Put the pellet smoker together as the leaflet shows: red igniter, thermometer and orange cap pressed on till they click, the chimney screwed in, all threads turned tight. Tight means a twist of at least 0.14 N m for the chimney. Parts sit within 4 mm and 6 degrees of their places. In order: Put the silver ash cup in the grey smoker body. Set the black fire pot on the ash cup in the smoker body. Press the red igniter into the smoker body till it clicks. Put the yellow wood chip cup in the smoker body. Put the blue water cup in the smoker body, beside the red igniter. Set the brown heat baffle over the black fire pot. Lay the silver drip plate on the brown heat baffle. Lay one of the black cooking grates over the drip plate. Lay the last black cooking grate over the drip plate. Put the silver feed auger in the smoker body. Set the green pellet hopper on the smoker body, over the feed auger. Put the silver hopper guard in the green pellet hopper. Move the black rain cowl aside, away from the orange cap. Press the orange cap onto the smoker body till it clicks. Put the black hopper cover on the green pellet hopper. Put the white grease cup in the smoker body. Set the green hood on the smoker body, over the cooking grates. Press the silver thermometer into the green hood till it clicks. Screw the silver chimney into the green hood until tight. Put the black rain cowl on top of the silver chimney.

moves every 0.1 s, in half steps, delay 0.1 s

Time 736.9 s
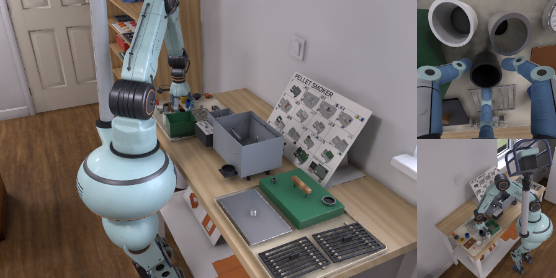C530 R468684638500600501524500597048t500468647i528516646m472516646e460551586

Rt500499500i496498500m504498500
Ri496498500m504498500
Rt500503499i498498499m502499499
Rt500509498i492495497m508495497
Rt500514496i486492494m514492494
R500498500t500515495i483490493m517491493
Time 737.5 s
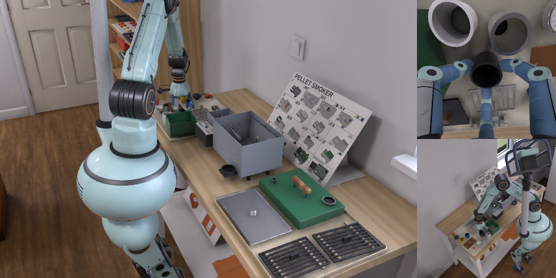C530 R468684638500600500524500597043t500470646i526515646m475514646e460551586

R500482500
R500458498t500513495
R501430494500506500500
R508412489500516500500
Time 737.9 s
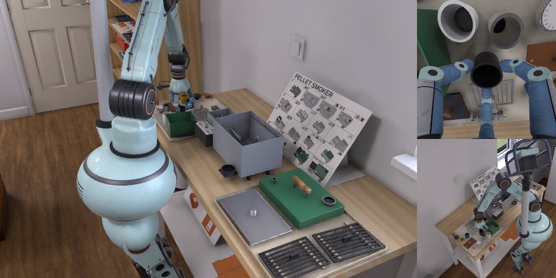C530 R468678637500600501525499597041t500471646i525515646m476514646e460548583

R525408466500524500500
R543414440498528500500
R558432420498532500500
R566450408500534500500
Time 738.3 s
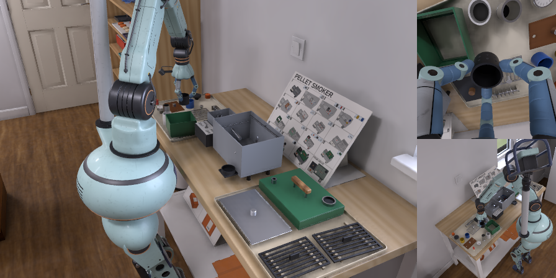C530 R476658626500600501545499589041t500471646i525515646m476515646e460535564

R571466403500536500500
R573472401498538500500
R573474401498538500500
R571474403498540500500
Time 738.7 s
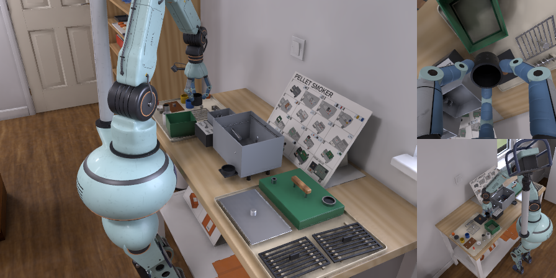C530 R490651607500600501565499576041t500471646i525515646m476515646e461530551

R573476403498542498500
R575476401498542498500
R573474399498542500500
R573474401498542500500
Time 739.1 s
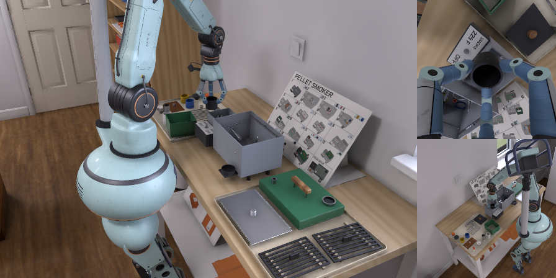C530 R507645583499600501587500549041t500471646i525515646m476515646e460526536

R573474401498540498500i483491493
R575476399498540498500
R573480401498538498500
R573490403498536498500
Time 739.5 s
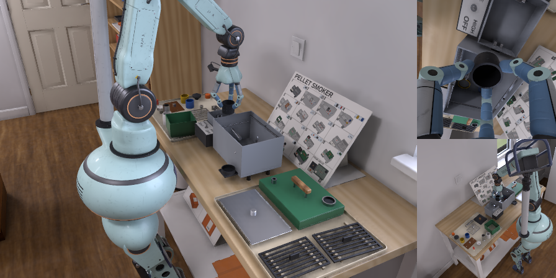C530 R521641565499600502597500525041t500471646i525515646m476514646e460525531

R570520407498534498500
R558554424498532500500
R537582453496528501500
R517596481498522498500
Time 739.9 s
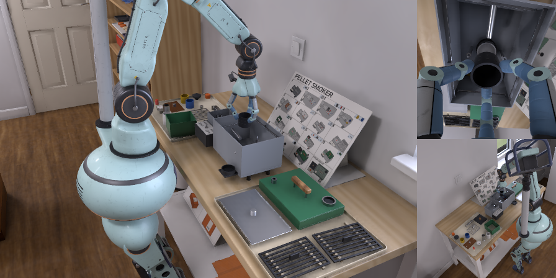C530 R534647547499600502600501501041t500471646i525516646m476514646e468527530

R503586495498516498500
R500566500498510498500
R500534500500504498500
R500512500
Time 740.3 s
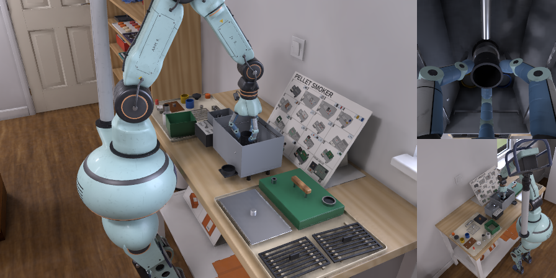C530 R535664546499600500600501490041t500471646i525516646m476514646e482532533

Rm516492493
hold
R500502500
R500516498
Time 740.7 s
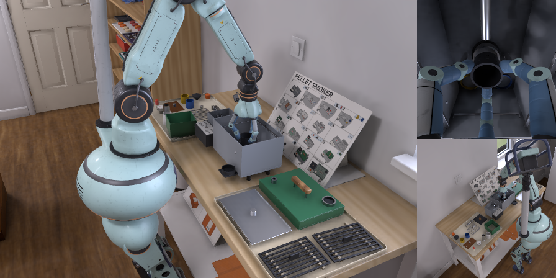C530 R535664546500600500600500490041t500471646i525516646m476515646e483533533

R500530498
R500528500
R500522500
R500518500
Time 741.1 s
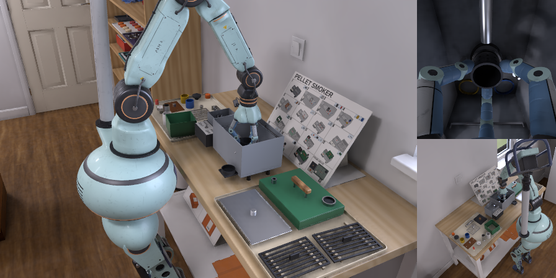C530 R535670546500600500600500490041t500471646i525516646m476515646e486535534

R500518500
R500518500
R500514500
R500508500
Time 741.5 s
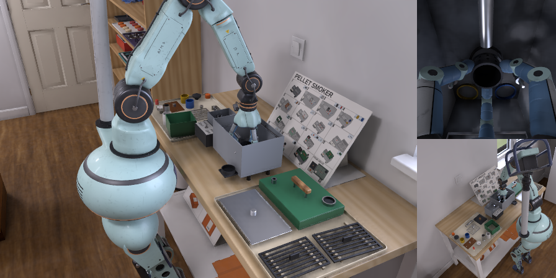C530 R535674546500600500600500490041t500471646i525516646m476515646e490537535

hold
R500500498m517493493
hold
R500500500t500510497i487493495m513494495
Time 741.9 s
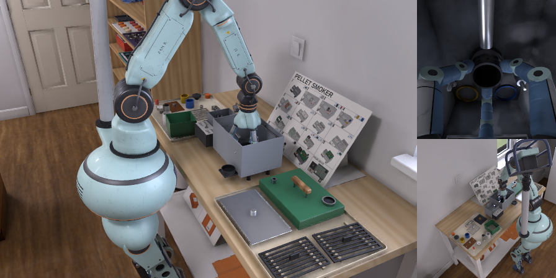C530 R535675545500600501600500490041t500472646i525515646m476515646e491537535

Rt500503499i495498499m504498499
Rt500499500i501501500m499500500
Rt500497500i502502500m497501500
Rt500495500i504502500m496502500
Rt500490500i509504500m491505500
Ri507503500m492504500
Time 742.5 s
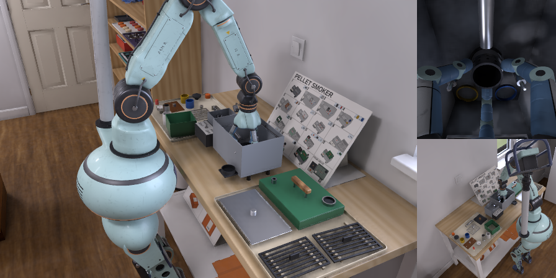C530 R535675546500600501600500490049t500467646i528518647m473517646e491537535

Rt500495500
hold
hold
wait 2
R500482500
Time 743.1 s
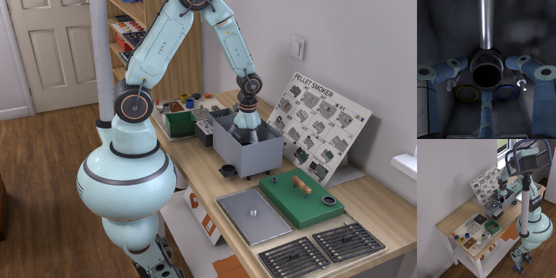C530 R535675546500600501600500490063t500460646i534520647m465520646e491537535

R500460500
R498430500
R496408503500498500500
R485400519500496500500
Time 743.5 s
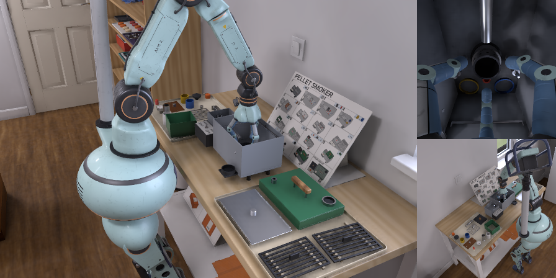C530 R535666546500600501600500490063t500460646i534520647m465520646e484533533

R468406540500496500500t500506500i495497500m505497500
R446436566500496500500t500512500i490494500m510494500
R431470586498496500500i490494500
R424494595t500510500i491494500m510494500
